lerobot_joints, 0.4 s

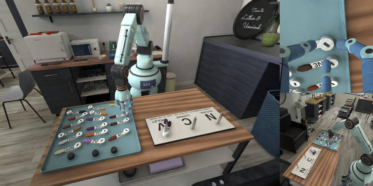R joints 29 38 99 4 39 -79, 452 -251 48, 0 0 -100, 68 74 0, 41, tips 0 -28 146, 25 14 147, -25 15 147. Torso joints 309. Base. Camera 1097 -277 567, -83 16 -53, 21 98 -3
{"j1.pos": 28.6, "j2.pos": 38.3, "j3.pos": 98.5, "j4.pos": 4.4, "j5.pos": 38.7, "j6.pos": -79.3, "grip.pos": 29, "thumb_x.pos": 0.0, "thumb_y.pos": -28.0, "thumb_z.pos": 146.1, "index_x.pos": 24.7, "index_y.pos": 14.2, "index_z.pos": 146.6, "middle_x.pos": -24.7, "middle_y.pos": 14.6, "middle_z.pos": 146.6, "t1.pos": 308.8, "forward.pos": 0.0, "left.pos": 0.0, "turn_left.pos": 0.0}

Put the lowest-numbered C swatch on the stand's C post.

{"j1.pos": 28.3, "j2.pos": 39.1, "j3.pos": 98.8, "j4.pos": 4.0, "j5.pos": 37.4, "j6.pos": -78.7, "grip.pos": 29, "thumb_x.pos": 0.0, "thumb_y.pos": -28.2, "thumb_z.pos": 146.1, "index_x.pos": 24.9, "index_y.pos": 14.1, "index_z.pos": 146.6, "middle_x.pos": -24.5, "middle_y.pos": 14.4, "middle_z.pos": 146.5, "t1.pos": 308.8, "forward.pos": -0.2, "left.pos": -0.1, "turn_left.pos": 0.0}
